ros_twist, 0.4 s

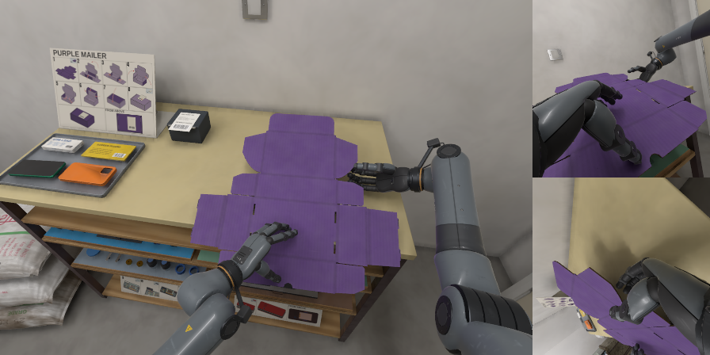R 705 -153 942, 3 99 11, 48 8 -87, 36, tips 17 21 124, 26 73 125, 6 73 124, -15 73 121. L 461 22 856, 39 -62 -68, -79 16 -60, 96, tips 17 13 122, 29 -106 123, 6 -107 125, -18 -107 121. Base. Camera 131 12 1445, 70 11 -70, 15 -99 0

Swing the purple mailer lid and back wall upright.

right_twist: {linear: {x: 0.002, y: 0.128, z: 0.012}, angular: {x: 0.00, y: -0.02, z: 0.00}}
right_gripper: {position: 0.036}
right_thumb: {thumb_x: 0.000, thumb_y: 0.000, thumb_z: 0.000}
right_index: {index_x: 0.000, index_y: 0.000, index_z: 0.000}
right_middle: {middle_x: 0.000, middle_y: 0.000, middle_z: 0.000}
right_ring: {ring_x: 0.000, ring_y: 0.000, ring_z: 0.000}
left_twist: {linear: {x: 0.004, y: 0.002, z: 0.011}, angular: {x: -0.01, y: 0.26, z: 0.00}}
left_gripper: {position: 0.096}
left_thumb: {thumb_x: 0.000, thumb_y: 0.000, thumb_z: 0.000}
left_index: {index_x: 0.000, index_y: 0.000, index_z: 0.000}
left_middle: {middle_x: 0.000, middle_y: 0.000, middle_z: 0.000}
left_ring: {ring_x: 0.000, ring_y: 0.000, ring_z: 0.000}
cmd_vel: {linear: {x: 0.000, y: 0.000}, angular: {z: 0.000}}
